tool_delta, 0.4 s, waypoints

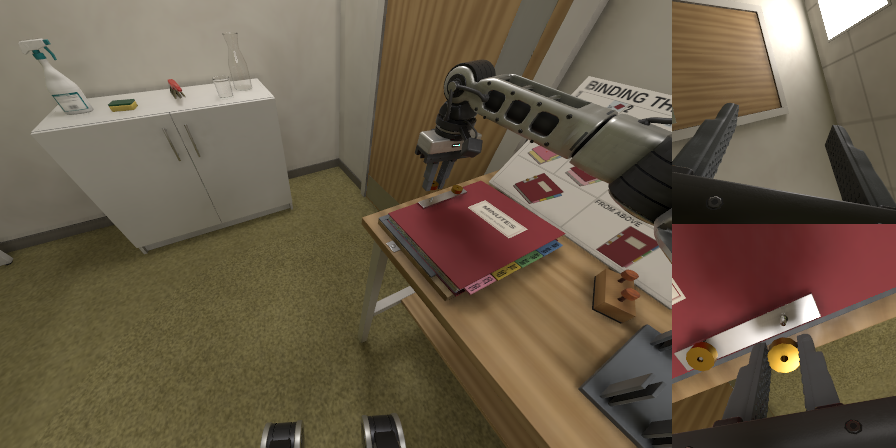R 227 324 457, 0 100 0, -97 0 -25, 22. L -402 23 207, 39 -62 68, -21 -78 -59, 70. Base. Camera 413, 0 71 71, 100 0 0

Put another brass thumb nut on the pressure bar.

R507501503500500496478 L500500500500500500500 B499500500
